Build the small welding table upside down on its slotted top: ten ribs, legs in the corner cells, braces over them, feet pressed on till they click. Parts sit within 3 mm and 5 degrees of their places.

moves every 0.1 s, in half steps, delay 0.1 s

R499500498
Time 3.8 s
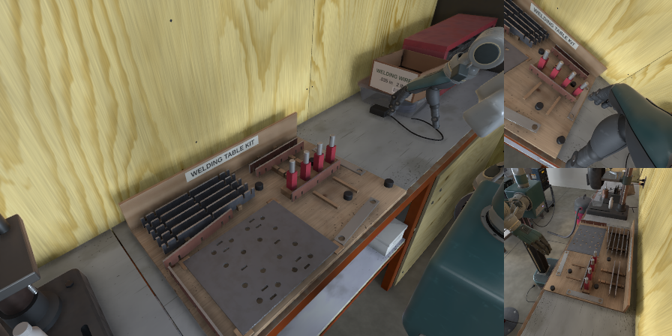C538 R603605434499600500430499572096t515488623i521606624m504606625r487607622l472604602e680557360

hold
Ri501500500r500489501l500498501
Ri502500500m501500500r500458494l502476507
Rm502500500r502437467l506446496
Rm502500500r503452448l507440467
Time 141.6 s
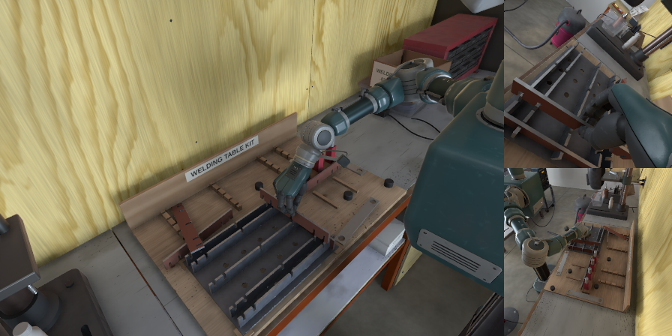C538 R519658405496600497427495432001t515538624i524553625m505554625r490542556l479538554e609589455

R498506494502494496500
R499508496
R499510496500500500500
R501514497
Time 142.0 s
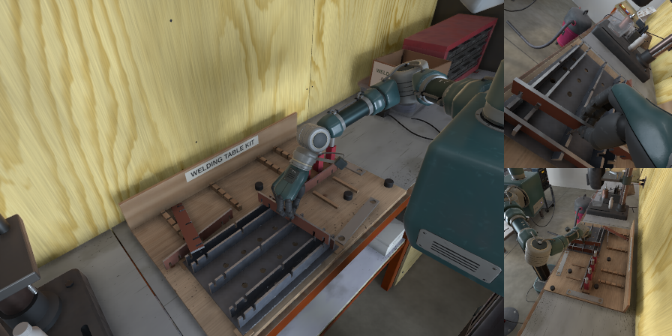C538 R518661404498600498429497429001t515538624i524554625m505554625r490542556l479538554e607590455

R501518497
R501520497
R501516497
R501510497
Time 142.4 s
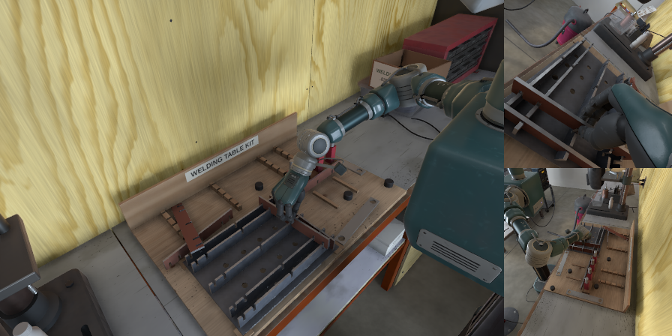C538 R519666404498600498429497429001t515538624i524554625m505554625r490542556l479538554e606593454

R501504497
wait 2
R499500496t502516494i498492497m500492496
Rt500505498i499497499m500497499
R501498497t500499500i500501500m500501500
Rt500499500i500501500m500501500
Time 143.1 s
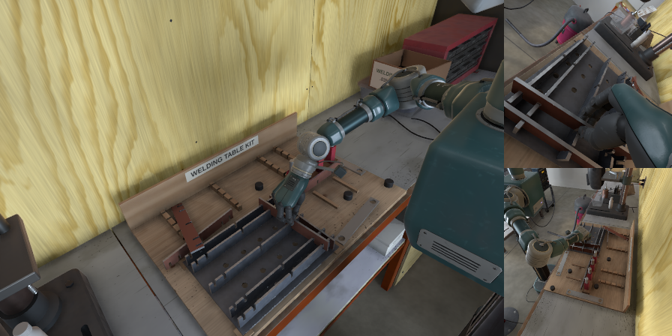C538 R519667404497600498429497430001t515537624i524554625m505554625r490542556l479538554e606593454

Rt500499500i500502500m500502500
Rt500498500i500502500m500502500
Ri500502500
Rt500499500i500503500m500502500r500499502l500500501
Rm501502500r500499504l500500502
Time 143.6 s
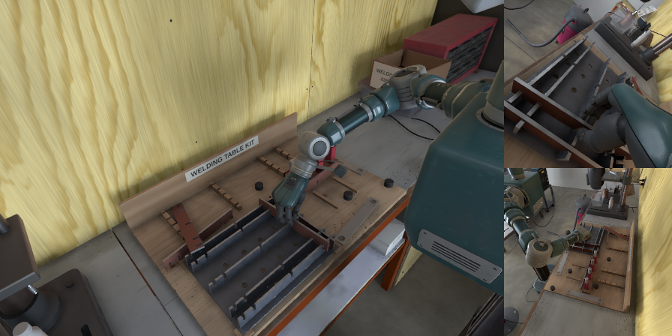C538 R519667404498600498429497430008t515534624i524558625m505557625r490542557l479538554e606593454

Rm501502500r500499503l500501504
R499498498r500499506
R492498506498500504500l501500502
R486500514493500507500r500500504l500500502
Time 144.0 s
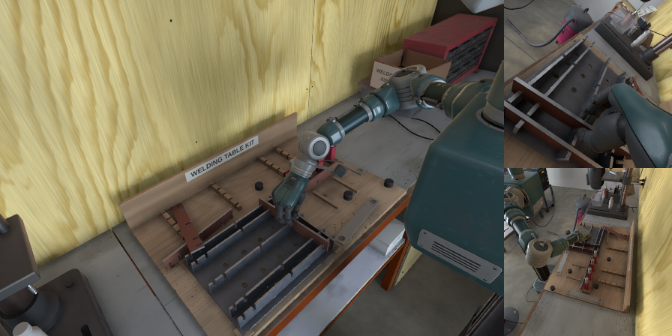C538 R518666405497600498429497430010t515534624i524559625m506559625r490540562l479538558e606593454

R487502516493500507500r500500502
R487502516496502508500r500500502l500501501e506506498
R491502508496502505500
hold
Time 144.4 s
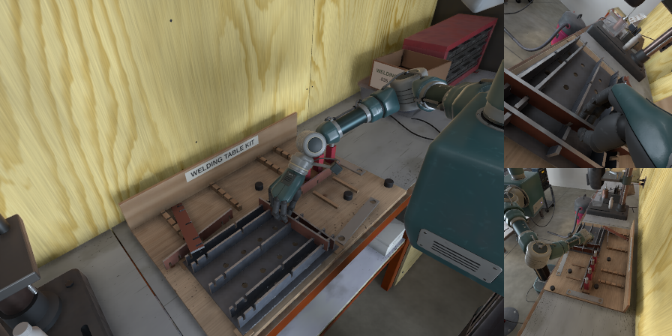C538 R515667408492599494429490430010t515534624i524559625m506559625r490540566l478539559e608595453

hold
hold
hold
R501498494500498500500t500503500i500497500m500497500
Rt500505500i500495500m500495500
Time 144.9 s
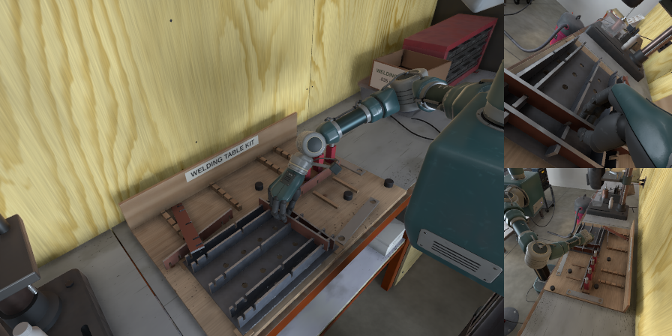C538 R515667408492599493429489431010t515534624i524559625m506559625r490540566l479539559e608596453

Ri500495500m500495500
Rt500501500i500495500m500495500
R499500496t501505499i499498499m500498499
Rt502514495i498495497m500495496r500500498l500500498
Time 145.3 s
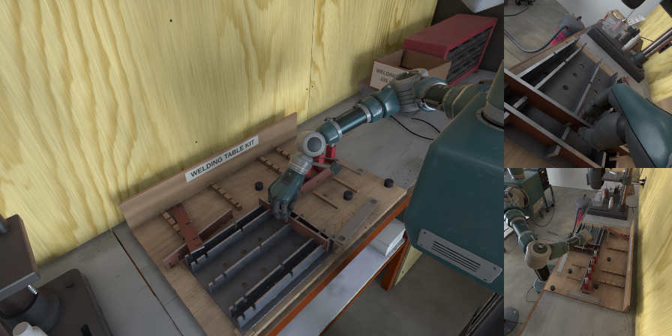C538 R515667408492599492429489430003t515536625i524554626m506554626r490540566l479539559e608596453

Rt503523491i497492496m499492495r500500497l501500497
Rt503523490i498490496m499490495r500500497
Ri498489496r500500497l501501497
Rr500500497
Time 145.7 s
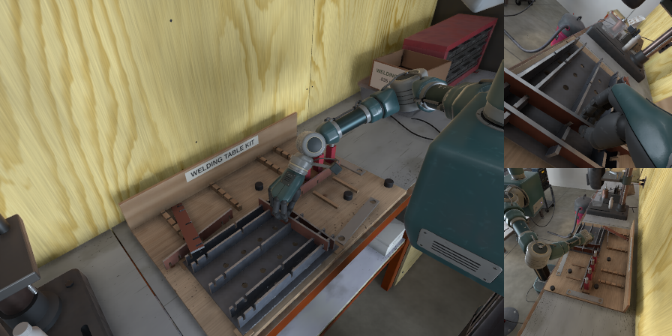C538 R515667408492599493429489430001t515539624i524555625m506555625r490540563l479539557e608596453

Rt503521491r500500497l500500498
Rr500500497l500500498
hold
Rr500501497l500501498
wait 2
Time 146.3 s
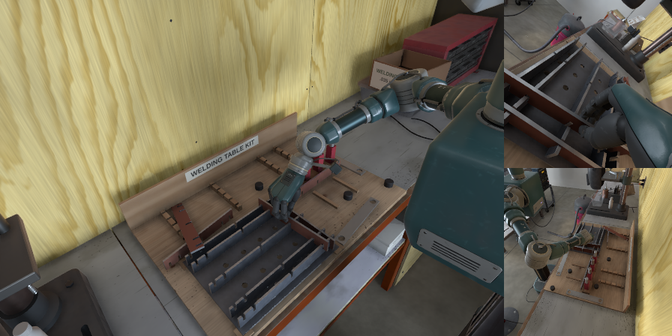C538 R515667408492599492429489430000t515539624i524554625m506555625r490540558l479540553e608596453

R502498499500502500500r499501499l500501499
R506496501500506500500
R508496504499508498500
R508498504499510498500t502521491r500502499
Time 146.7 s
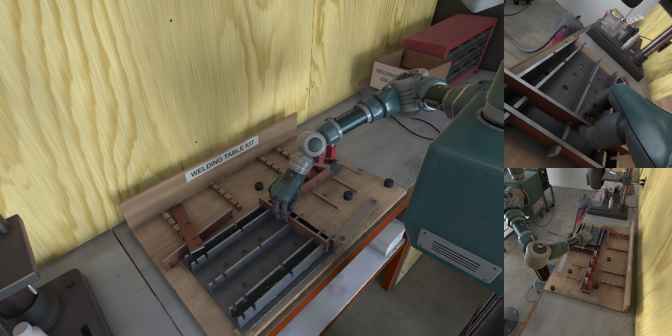C538 R515667408492599492428489431001t515539624i524554625m506555625r490542556l478541551e609595453

R504500502
R503500501500504500500
R500504500
R499508498
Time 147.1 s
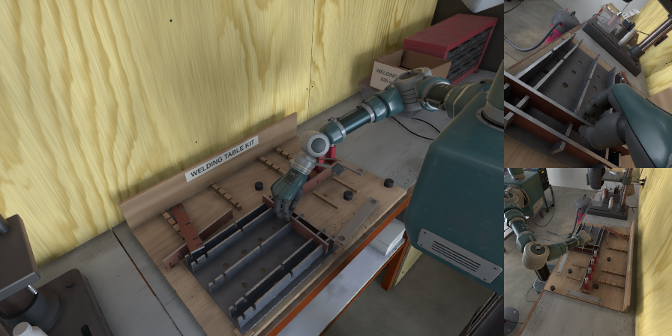C538 R517668409492599492425489435001t515539624i524555625m506554625r490543556l478542551e610595453

R499512498
R499514498
R501512497
R501510497
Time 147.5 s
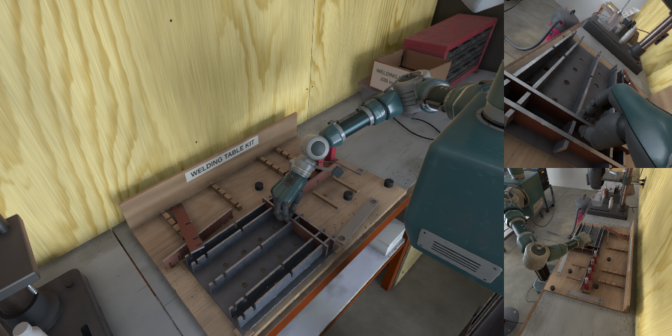C538 R517671410492599492425489435001t515539624i524554625m506554625r490543556l478542551e610597453

hold
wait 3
R501498497t501511497i499494498m500495498
Rt500499500i500499500m500499500
R499498496i500501500m500501500
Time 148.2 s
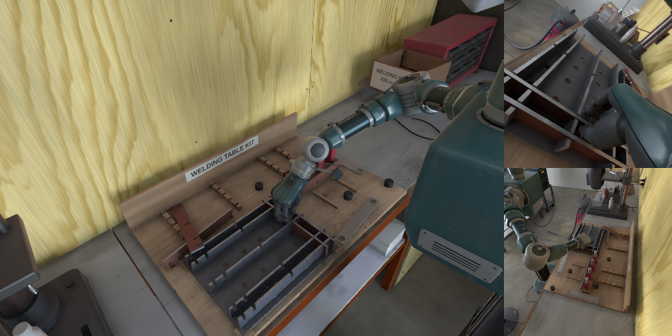C538 R517672410492599492425489435002t515538624i524555626m506555626r490543556l478542551e610598453

Rt500499500i500502500m500502500
R501498497t500499500i500502500m500502500
Rt500498500i500503500m500503500
Rt500497500i500503500
Rt500498500i500503500m500503500r500498504l500499501
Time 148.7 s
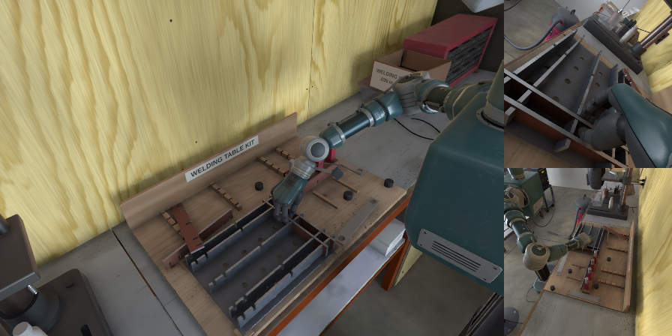C538 R517672410492599492425489435008t514535624i524558626m506558626r490543556l478542551e610598453

R501496497r500499503l501498505
R501480497501504502500t501498500i500502500m500503500r500498507l500499504
R504460502499510503500r500499504l500499503
R514452514496520505500r500500503l500500502e539468508
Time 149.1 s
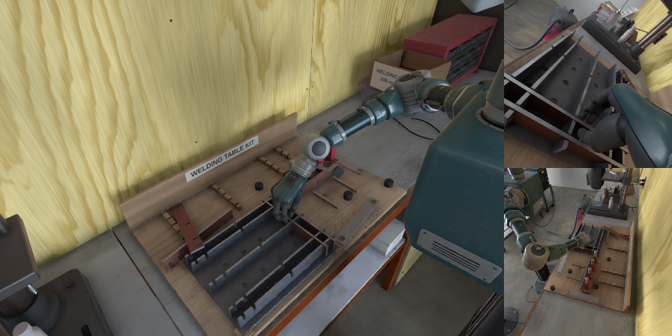C538 R517667410491599492422488438014t515533624i524561626m506562626r490541562l478540555e612595453

R524452529494530506500r500500502e558468505
R531458539496536508500r500500502l501500502e572470500
R534464544497536509500r500500502e575478493
R534468544497536509500r500500502l500500502
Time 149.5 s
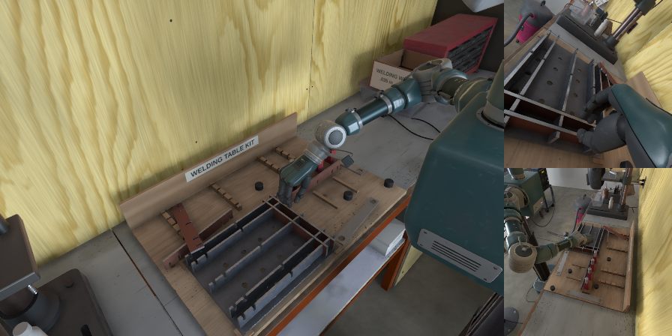C538 R522659417484598492412482456015t515532624i524561626m506562626r490541564l478540558e622590454

R534468544498536508500r500499501
R534466544498536508500r500499501l500500501
R534466544498536508500
R534468544498536508500
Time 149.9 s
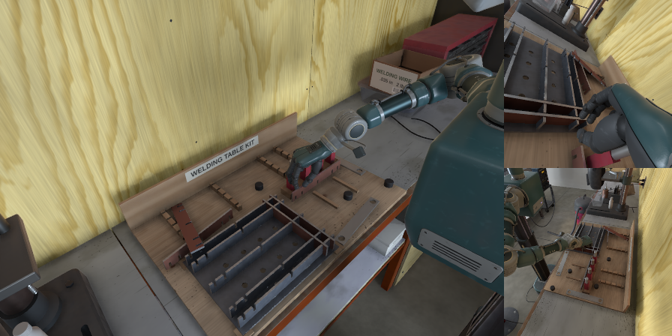C538 R529652428476597495405475481015t515532624i524561626m506562626r490540566l478539559e638587451

R533468543499536510500
R533468543499536510500
R534468544501536509500
R535472546503538508500
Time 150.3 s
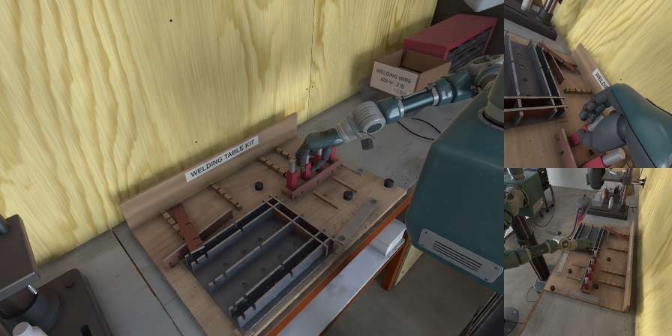C538 R537644440468595503406468510015t515532624i524561626m506562626r490540566l478539559e655585444

R535480546502538511500
R537494548502536511500
R537508548503536508500
R532528541504536507500
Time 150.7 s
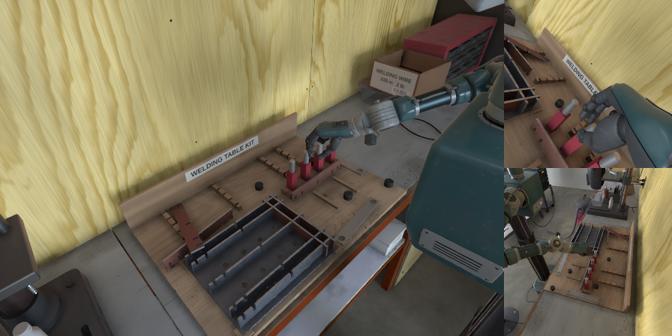C538 R544642450464592512413462531015t515532624i524561626m506562626r490540566l478539559e661583440

R524546529506536508500
R515558519506538508500
R509560511507536507500
R505558504507532507500
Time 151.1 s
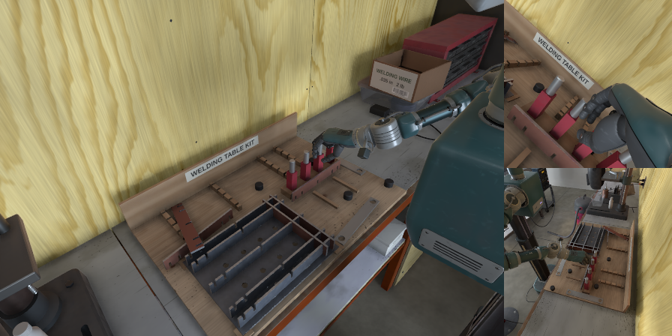C538 R549654457464589527429455554015t515532624i524561626m506562626r490540566l478539559e661591439

R503554501506530506500e472552502
R501546497505526504500
R499536496505520504500
R501522494504512502500
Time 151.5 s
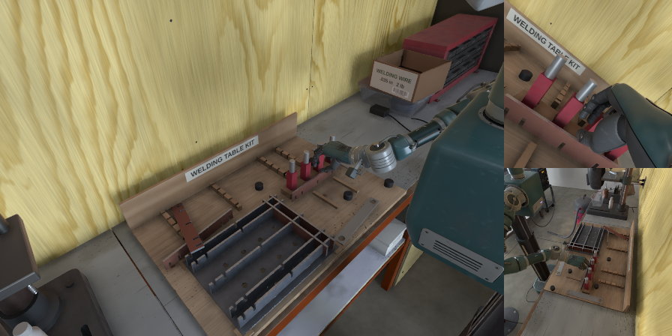C538 R549663458466587535441451564015t515532624i524561626m506562626r490540566l478539559e656600439

hold
hold
R499512498500502500500
R497526499
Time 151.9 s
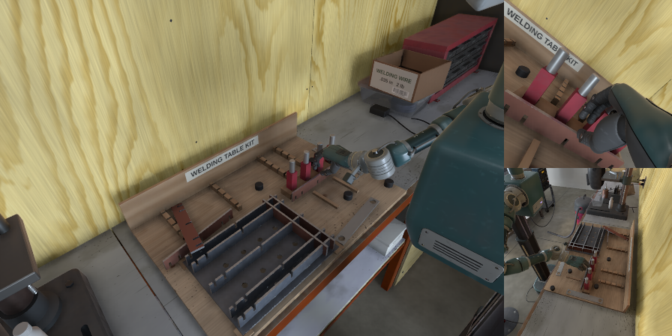C538 R550665458467586538443450565015t515532624i524561626m506562626r490540566l478539559e655603438

R498532497
R501528497
R499526496
R501522497
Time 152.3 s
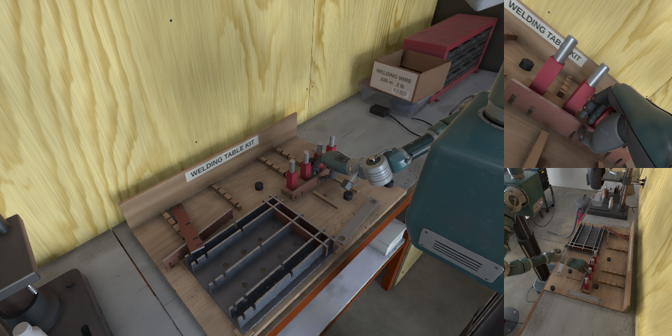C538 R549672458467586538444450566015t515532624i524561626m506562626r490540566l478539559e653607437

R501514497
hold
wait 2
R499498498t500505500i500494500m500494500
R497498499
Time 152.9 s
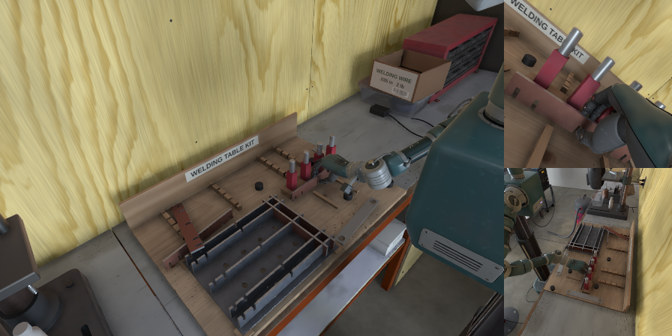C538 R549675458467586538444450566014t515532624i524561626m506562626r490540566l478539559e653609437

Rt500505500i499493500m500499500
Rt500501500i499493499m500501499
Rt500507498i499495498m500495498r500500499
Rt501508497m500494498r500500498l501500498
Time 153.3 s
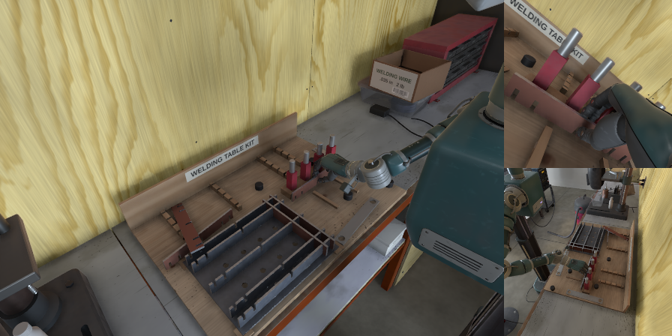C538 R549674458467586538444450566007t515536625i524556627m506559626r490540566l478539559e652609437

Rt501509497i499495497m500494498r500500497
Rt501507498i499495498m500496499l500500498
Rr500501498
Rl500500499
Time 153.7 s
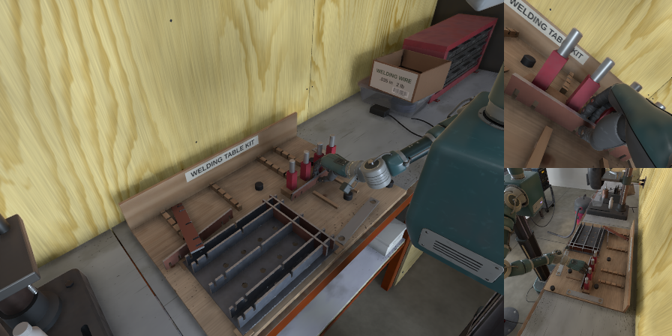C538 R549674458467586538444449566003t515537624i524555625m506557625r490540563l479539557e652609437

hold
hold
hold
hold
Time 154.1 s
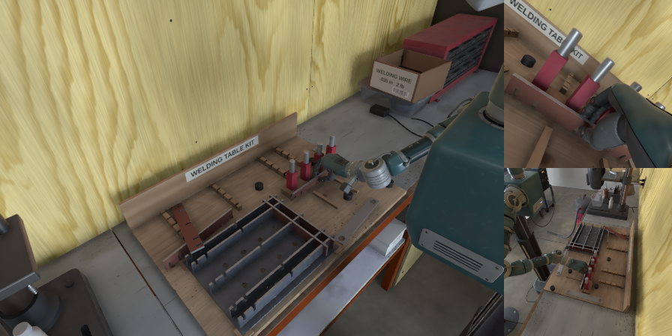C538 R549674458467586538444449566003t515537624i524555625m506557625r490541562l479540556e652609437

hold
Ri499496499l501498498
hold
Rt500506498
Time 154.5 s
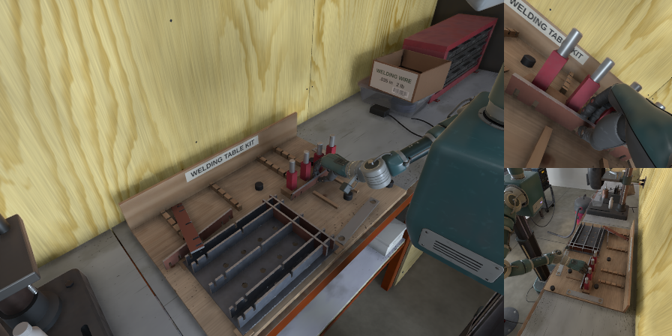C538 R549674458467586538444449566003t515537624i524555626m506557625r490541562l479539556e652609437

hold
hold
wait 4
R501480497
R498456494
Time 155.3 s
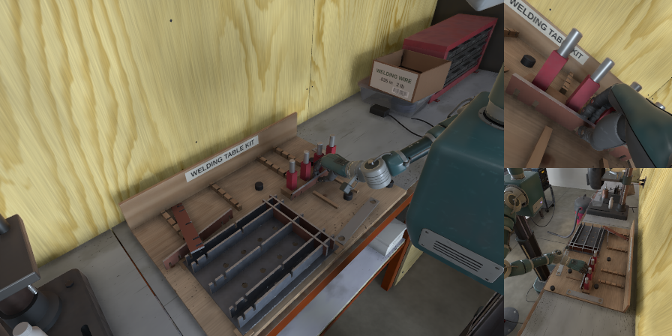C538 R549674458467586538444449566003t515537624i524555626m506557625r490541562l479538554e652609437

R495432482
R491426461e504476509
R483446432e488500508
R479472413
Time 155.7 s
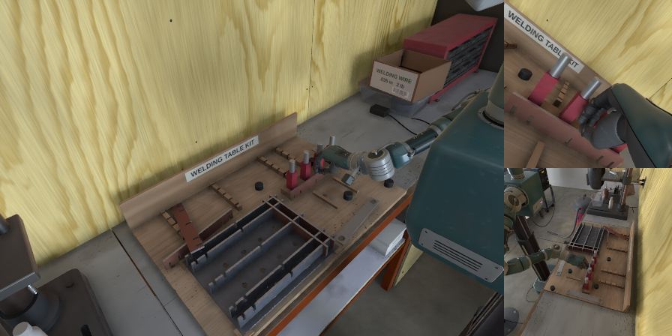C538 R548662454467586538444450566000t515542623i523552625m506553624r490541562l479538554e654604438

R483490439
R494496477
hold
Rt500495501i500504500m500504501r500500502l500501503
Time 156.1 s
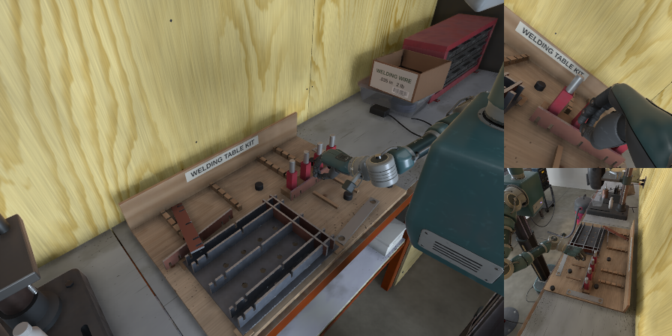C538 R545659442467586538444450566000t515542623i523552625m506553624r490541562l479538554e650609438

R502502506t500492502i501508501m500507502
R502508518499500498500i500507501m500506501r500500502l500500503
R504512528496500498500r500500502l500500502
R507512532495500496500
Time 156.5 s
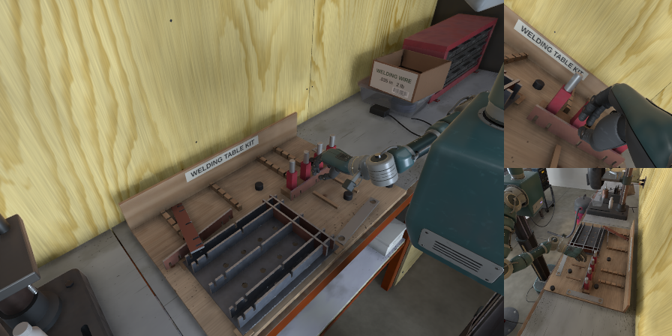C538 R546660445468587537444451566010t515535624i524559626m506560625r490541564l479538558e651607438

R508512533r500499501l500501501
R507514532498500497500l500501501
R507514532497500495500
R507514532495500496500
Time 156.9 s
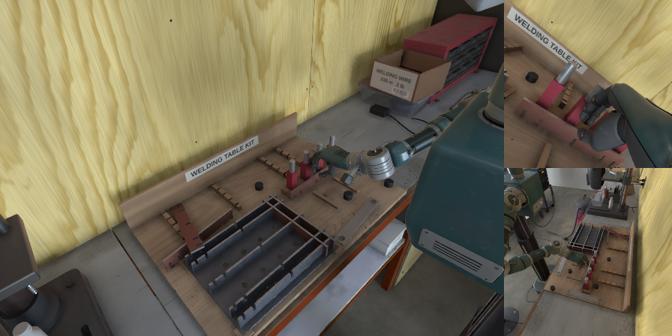C538 R547663452470588535443453567011t515534625i523560626m506560625r490540566l479539559e652605439

R505512530
R506510527499500498500
R504506517499500498500
R502502506
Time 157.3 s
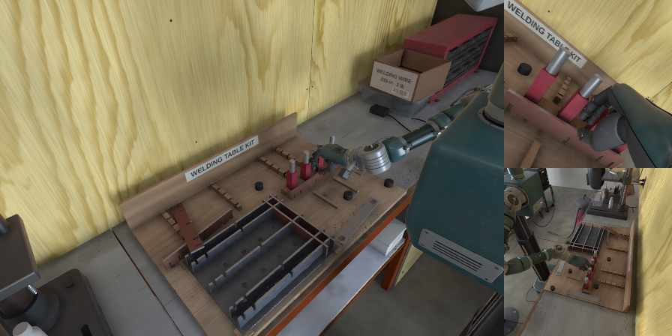C538 R549666459472590533442456568011t515534625i523560626m506560625r490540566l479539559e653603439

hold
hold
R499514496
R501530497
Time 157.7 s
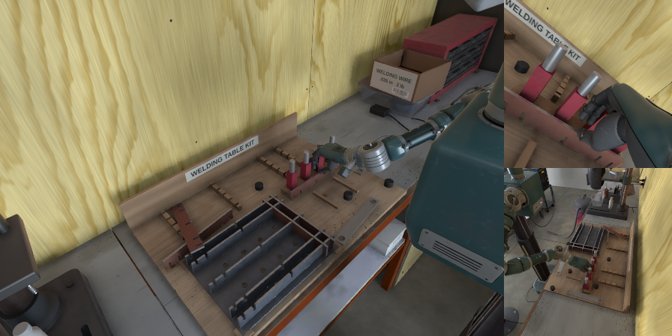C538 R549666460472590533441457569011t515534625i523560626m506560625r490540566l479539559e653603439

R501536497
R499530498
R499518496
hold
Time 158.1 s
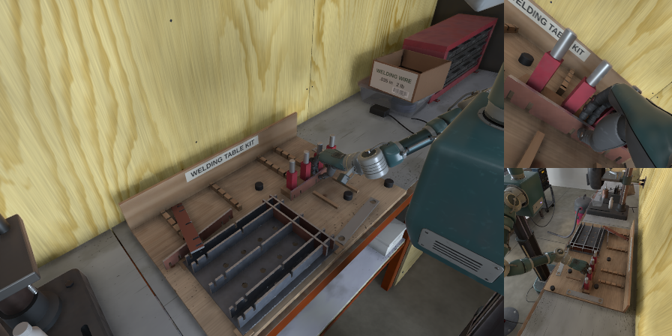C538 R549673460472590533441457569011t515534625i523560626m506560625r490540566l479539559e652606438

hold
hold
Rt500506500i500494500m500495500
hold
Rt500506500i500493500m500495500
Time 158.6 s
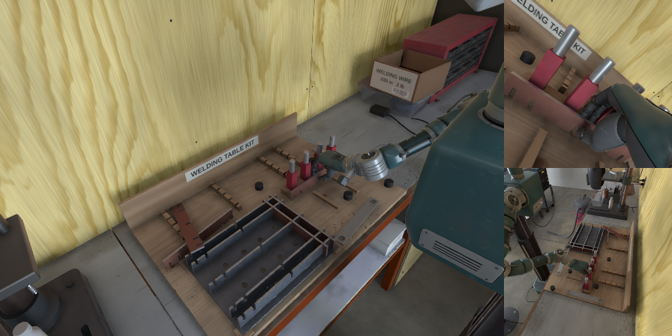C538 R549674460472590533441457569008t515535625i524558626m506559625r490540566l479539559e652607438

Rt500505498i500496498m500498499
Rt501514495i498492497m500495497r500500498l500500498
R499500498t502522491i497489495m499491495r500500497l501500497
Rt503525490i497489495m499490495r500500497
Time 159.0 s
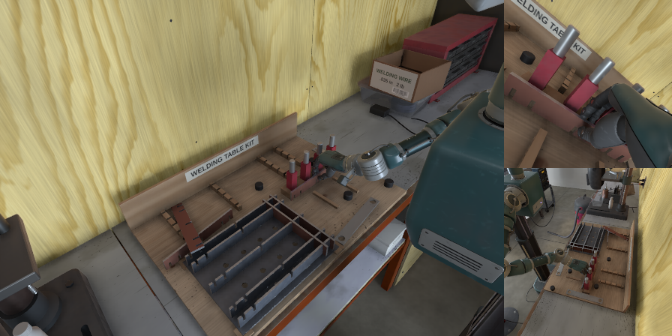C538 R549674460472590533441457569003t515537625i524555626m506556625r490540565l479539559e652607438

Rt503523490i498488495r500500497l501501497
Rt503523490r500500497
Rr500500497l500500498
Rr500500497l500500498
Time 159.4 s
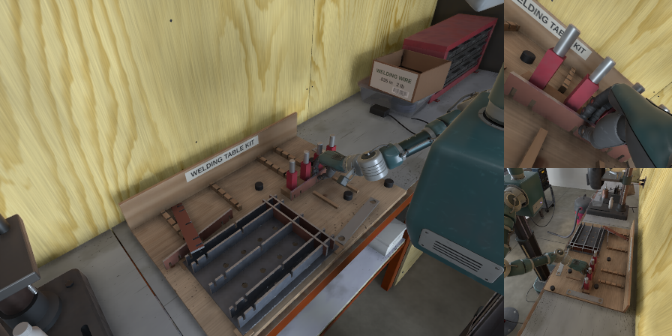C538 R549674460472590533441457569001t515538624i525555626m506555625r490540561l479540555e652607438

R499498498500498500500
Rr500501498l500501498
hold
R501498497
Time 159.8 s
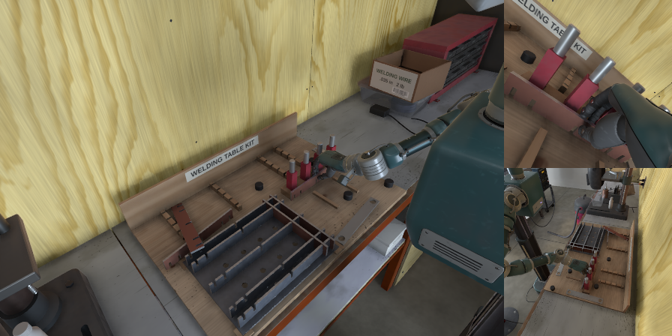C538 R549674460472591532441458568001t515538624i525554626m506555625r491540558l479540552e652606438

R503496493r499501499l500501499
R505494489498500497500
R508492487492500491500
R507492488484500487500t503523490i496489495m499492496r500501499
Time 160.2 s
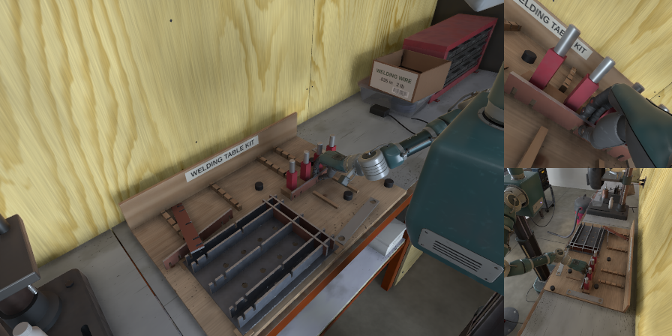C538 R550674459473591531440459569001t515538624i525554626m506555625r490541557l478541551e653606438

R505492489479500483500e494472516
R504494492479500483500
R503496493482500483500
R501498494485500488500
